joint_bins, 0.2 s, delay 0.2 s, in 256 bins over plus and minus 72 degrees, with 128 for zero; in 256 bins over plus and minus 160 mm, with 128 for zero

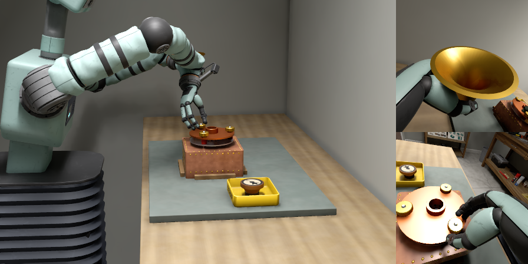R joints 128 27 -106 86 -114 132 -15, 491 -72 983, 41 -22 -89, -64 -76 -10, 36, tips 12 16 104, 20 62 105, 6 67 105. L joints 17 75 13 106 140 -57 50, 498 304 1078, 0 -95 -31, -100 0 0, 27, tips 13 -18 104, 20 -57 105, 5 -59 105. Torso joints 186. Base. Camera 349 -1661 1363, 8 97 -25, 100 -9 -1

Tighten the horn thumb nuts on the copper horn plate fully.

129 134 128 147 115 118 129 127 128 128 128 128 128 128 128 127 128 129 128 127 128 128 128 128 39 128 128 128 128 128 128 128 128 128 128 128 128 128
